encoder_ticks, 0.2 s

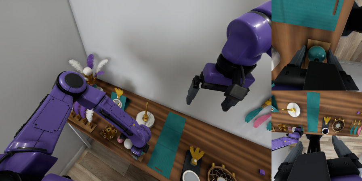R joints 150 39 60 110 100 108 -157, 401 -138 448, 0 0 -100, 0 -100 0, 94. L joints 96 17 48 114 -87 -60 10, 339 52 25, 0 0 -100, -96 28 0, 68. Torso joints 825. Base. Camera 128 20 741, 66 17 -73, 24 -97 0
3754,2495,2729,3297,3189,3277,263,94,3136,2242,2596,3348,1054,1363,2161,68,825,0,0,2048

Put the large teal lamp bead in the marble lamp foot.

3754,2495,2729,3297,3189,3277,263,94,3137,2243,2596,3350,1054,1363,2161,47,825,0,0,2048
